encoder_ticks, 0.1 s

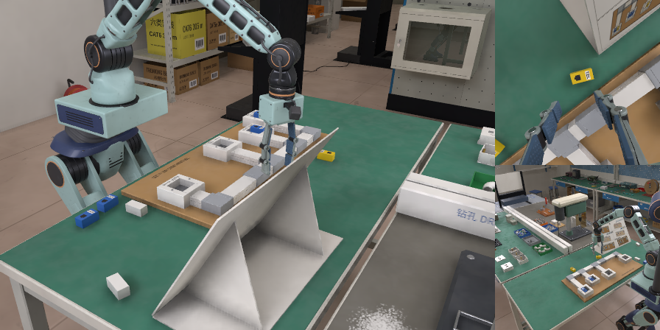R joints 11 43 19 84 -15 55 36, 596 16 94, -1 0 -100, -41 -91 0, 63. Torso joints 333. Base. Camera 1078 -928 613, -46 76 -45, 85 53 2
2171,2540,2261,3007,1875,2679,2460,63,333,0,0,2048

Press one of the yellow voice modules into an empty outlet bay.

2189,2575,2257,2958,1867,2690,2431,63,333,0,0,2048
